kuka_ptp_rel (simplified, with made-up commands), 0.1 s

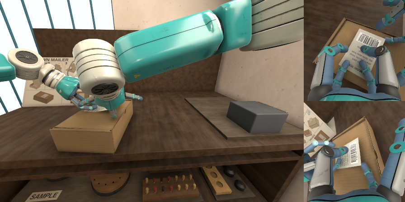R joints 90 11 -89 87 -152 75 99, 533 99 110, 80 17 -57, -56 -12 -82, 44, tips 0 -26 123, 96 0 109, 0 31 123, -96 0 109. L joints 53 49 -44 79 -76 56 -96, 582 174 99, 23 -74 -64, -54 -64 55, 38, tips 0 27 123, 26 0 123, 0 -24 123, -25 0 123. Torso joints 376. Base. Head -5 21. Camera 169 -8 247, 93 -7 -35, -8 -100 0

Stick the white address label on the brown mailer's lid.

R: GRIP(40.7)
R: SET_middle({middle_x 0.0, middle_y -1.5, middle_z -0.2})
L: GRIP(56.6)
L: SET_middle({middle_x 0.0, middle_y -1.3, middle_z 0.1})
